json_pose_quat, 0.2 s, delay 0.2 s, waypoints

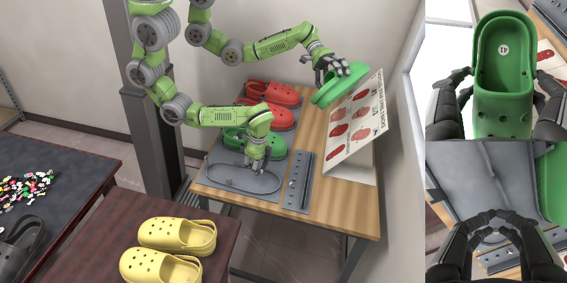R 422 -198 52, 1 8 -100, 35 93 8, 0, tips 19 -7 146, 18 7 146, -18 12 147, -18 -14 147. L 635 70 305, 60 -71 -37, -26 27 -93, 110, tips 18 74 142, 18 -51 149, -18 -42 148, -18 65 143. Base. Camera 571 -1011 898, -28 70 -66, 94 34 -3
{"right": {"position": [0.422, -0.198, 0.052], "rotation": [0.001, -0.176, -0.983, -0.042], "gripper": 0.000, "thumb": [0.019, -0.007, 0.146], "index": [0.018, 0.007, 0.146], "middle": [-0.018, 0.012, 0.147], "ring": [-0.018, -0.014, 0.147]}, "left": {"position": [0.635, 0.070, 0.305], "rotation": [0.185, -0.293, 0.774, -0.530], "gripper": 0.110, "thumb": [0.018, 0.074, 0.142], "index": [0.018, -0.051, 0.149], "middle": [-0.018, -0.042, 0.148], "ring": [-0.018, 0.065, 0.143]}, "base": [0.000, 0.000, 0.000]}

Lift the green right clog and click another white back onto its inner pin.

{"right": {"position": [0.478, -0.122, 0.103], "rotation": [-0.019, -0.355, -0.915, -0.190], "thumb": [0.019, -0.004, 0.145], "index": [0.018, 0.002, 0.145], "middle": [-0.018, 0.005, 0.145], "ring": [-0.018, -0.007, 0.145]}, "left": {"position": [0.634, 0.071, 0.304], "gripper": 0.095, "thumb": [0.018, 0.012, 0.142], "index": [0.020, 0.022, 0.123], "middle": [-0.016, 0.021, 0.118], "ring": [-0.016, -0.013, 0.122]}}
